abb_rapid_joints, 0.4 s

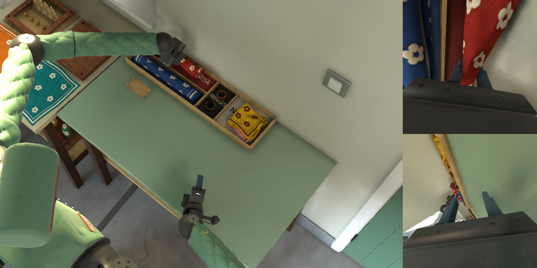R joints 39 57 -87 133 -22 -47 0, 561 -103 76, 77 48 -42, -45 -7 -89, 56. L joints 70 44 -90 78 60 -54 -46, 963 334 39, 42 -1 -91, 91 0 42, 28. Torso joints 735. Base. Camera 16 -562 1809, 36 30 -88, 64 -77 0
T_ROB_R: MoveAbsJ [39.3,57.3,-86.8,133.1,-22.2,-47.3,-0.2], vmax, fine, tool0;
T_ROB_R: g_MoveTo 56.1;
T_ROB_L: MoveAbsJ [69.9,43.7,-89.9,78.4,60.4,-53.8,-45.9], vmax, fine, tool0;
T_ROB_L: g_MoveTo 28.4;
Set_torso [735.1];
Set_base [0.0,0.0,0.0];

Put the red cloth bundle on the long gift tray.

T_ROB_L: MoveAbsJ [69.4,44.2,-89.9,79.4,59.6,-53.6,-45.2], vmax, fine, tool0;
T_ROB_L: g_MoveTo 26.0;
